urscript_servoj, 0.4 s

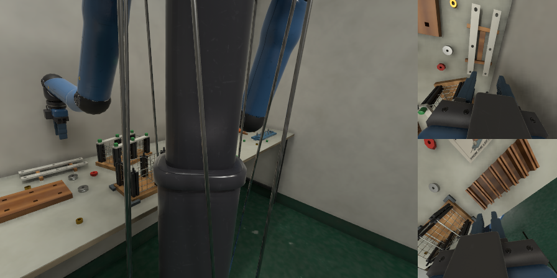R joints -31 7 101 0 -107 16, 418 -12 165, 1 0 -100, 25 -97 0, 19. L joints 50 20 82 0 -96 85, 401 599 164, 7 7 -99, 70 70 10, 47. Torso joints 820. Base. Camera -466 22 439, 95 -10 -30, -8 -99 7
servoj([-0.5437, 0.1175, 1.7591, -0.0024, -1.8701, 0.2877]) # right
rq_move(203) # right
servoj([0.8777, 0.3491, 1.4331, 0.0076, -1.6789, 1.4776]) # left
rq_move(126) # left
set_torso([0.820])
set_base([0.000, 0.000, 0.0000])

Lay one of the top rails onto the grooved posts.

servoj([-0.5441, 0.1181, 1.7583, -0.0025, -1.8701, 0.2881]) # right
servoj([0.8829, 0.3589, 1.3404, 0.0081, -1.5966, 1.4718]) # left
rq_move(148) # left
set_base([0.000, 0.000, -0.0001])
